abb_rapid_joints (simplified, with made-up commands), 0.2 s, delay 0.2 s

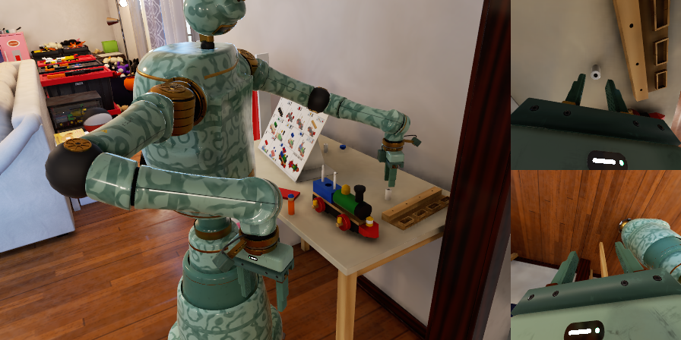R joints 82 95 -94 118 -123 88 -76, 320 -467 181, 0 0 -100, -96 26 0, 68. L joints 62 31 -63 63 92 -102 74, 561 274 77, 0 0 -100, 26 -96 0, 38. Torso joints 373. Base. Camera 500 -999 711, -29 86 -43, 96 29 -6
T_ROB_R: MoveAbsJ [81.9,94.9,-93.7,118.4,-123.3,88.4,-76.1], v10, fine, tool0;
T_ROB_R: g_MoveTo 68.3;
T_ROB_L: MoveAbsJ [61.8,30.8,-62.9,63.0,92.5,-101.6,73.5], v10, fine, tool0;
T_ROB_L: g_MoveTo 37.7;
Set_torso [372.8];
Set_base [0.0,0.0,0.0];

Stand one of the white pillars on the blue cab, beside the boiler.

T_ROB_R: MoveAbsJ [81.9,94.8,-93.7,118.3,-123.3,88.4,-76.1], v10, fine, tool0;
T_ROB_L: MoveAbsJ [61.2,30.3,-62.9,61.9,91.2,-100.1,72.3], v30, fine, tool0;
Set_base [0.0,-0.1,0.0];
